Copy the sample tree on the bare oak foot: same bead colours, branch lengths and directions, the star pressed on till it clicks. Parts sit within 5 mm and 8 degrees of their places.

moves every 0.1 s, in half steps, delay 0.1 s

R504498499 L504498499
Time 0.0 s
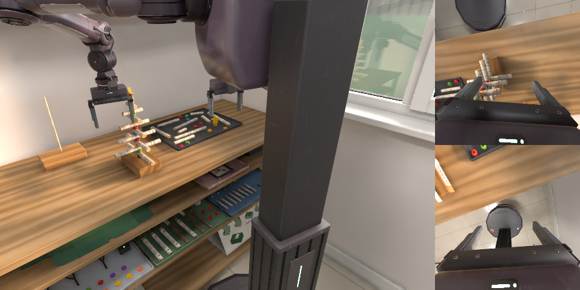C526 R508589498500600500589500546110e575564444 L411588474500600500411500454110e401490407

L506490492
R502500499 L509476481
L512452470
L517424464
L519404465e499458461
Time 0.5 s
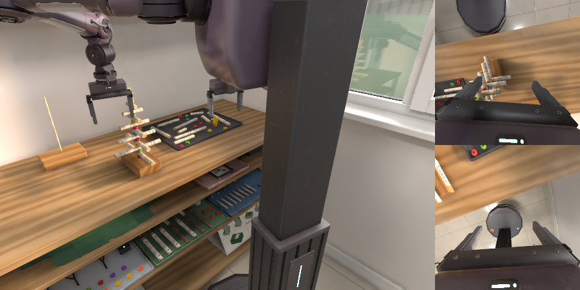C526 R508589498500600500589500546110e575564444 L413578469500600500411500454110e400488400

Re497500503 L521398471e504444472
L519400480e507442479
L515406485e508446485
L507416490e512440490
L506438492e512448497
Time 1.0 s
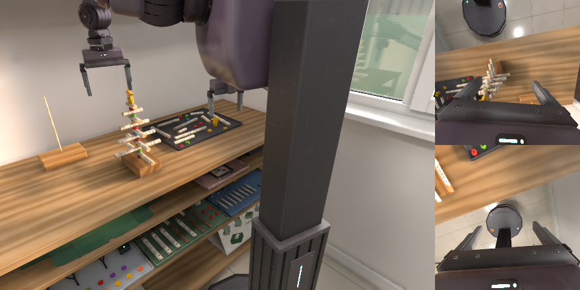C526 R508589498500600500589500546110e575564445 L416553464500600500411500454110e402473393

L505462495e509468502
L504482499e503486503
Le501494504
hold
hold
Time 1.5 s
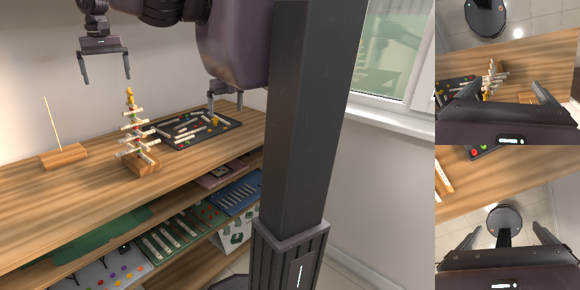C526 R508589498500600500589500546110e575564445 L417548463500600500411500454110e404468392

B500500498
B502500492
B505499482
B507499471
R503500503 B509499461
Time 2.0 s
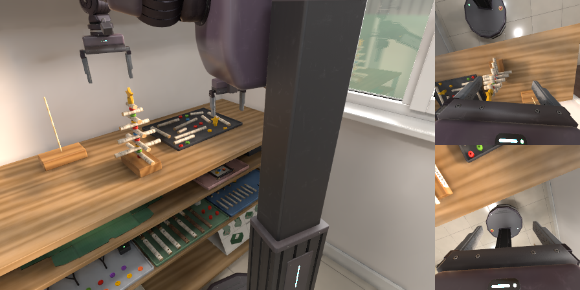C526 R511588500500600500591500542110e575564444 L418548468500600500409500458110e403468396

B511499452
B514498444
L503498497 B515497437
B516497432
B517497427
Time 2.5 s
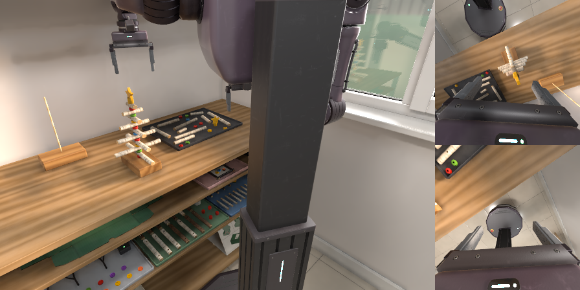C526 R531589511500600500598500520110e581564441 L433548502500600500402500480110e402468437

B518497424
B519497421
B519497421
B518497422
B518497424
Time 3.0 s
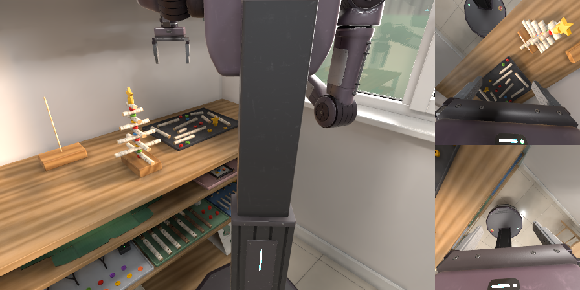C526 R559589517500600500600500490110e586564436 L463548537500600500400500510110e414468484

B517497427
B516497432
B515497438
B513498445
B511499453
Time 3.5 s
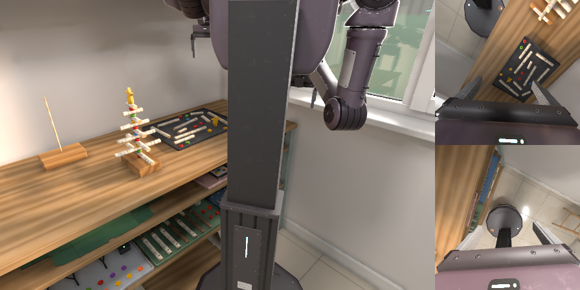C526 R582589516500600500595500468110e589564431 L493548558500600500405500533110e431468515

B509499462
B507499471
B504499481
B502500492
hold
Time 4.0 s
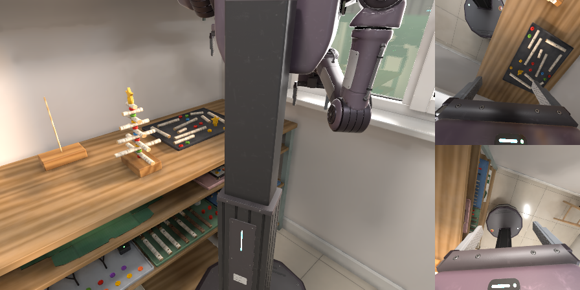C526 R593589513500600500590500457110e590564427 L510548565500600500410500543110e445468532

hold
hold
hold
hold
hold
